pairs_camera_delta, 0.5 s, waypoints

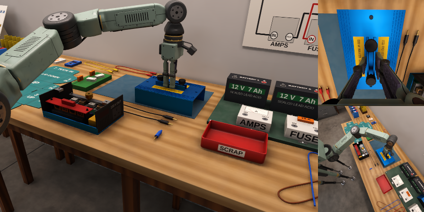R 45 -92 895, -3 89 45, -44 40 -80, 22. Base. Camera 1209, 3 -89 -45

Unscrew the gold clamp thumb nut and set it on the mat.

grip=+14 | base forward=+0 left=+0 turn_left=+0.0
